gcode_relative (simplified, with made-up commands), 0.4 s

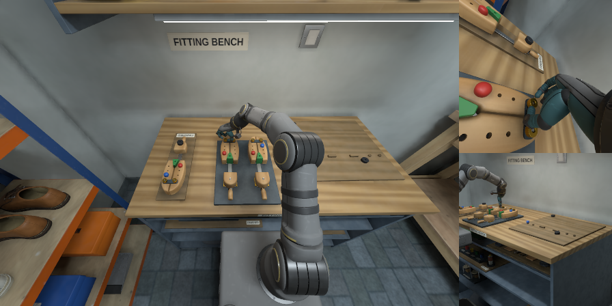R 583 180 63, 1 0 -100, 48 88 0, 12, tips 14 22 91, 15 57 92, 5 36 62. Base. Head 0 49. Camera 18 159 623, 65 0 -76, 0 -100 0

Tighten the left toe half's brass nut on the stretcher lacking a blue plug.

G91 G1 X-0.9 Y0.4 Z0.3 A-0.2 B0.2 C0.7 S12.2
